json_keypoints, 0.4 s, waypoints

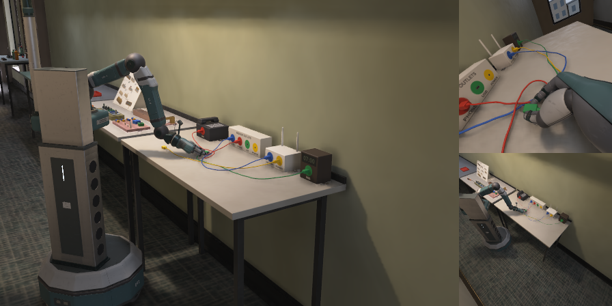R 124 -635 14, 62 -63 -46, -76 -63 -16, 5, tips 16 33 124, 16 63 125, 7 44 67. Base. Camera -1958 -1441 683, 91 29 -29, 31 -95 0
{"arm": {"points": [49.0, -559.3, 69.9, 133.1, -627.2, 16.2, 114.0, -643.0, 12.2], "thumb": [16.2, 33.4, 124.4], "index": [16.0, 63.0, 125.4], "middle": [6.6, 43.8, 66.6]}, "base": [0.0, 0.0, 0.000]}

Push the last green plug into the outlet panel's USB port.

{"arm": {"points": [48.0, -553.7, 58.7, 130.9, -628.5, 13.6, 115.5, -640.9, 10.4], "thumb": [16.5, 38.2, 123.1], "index": [16.2, 59.7, 124.6]}, "base": [-0.3, 0.0, 0.000]}
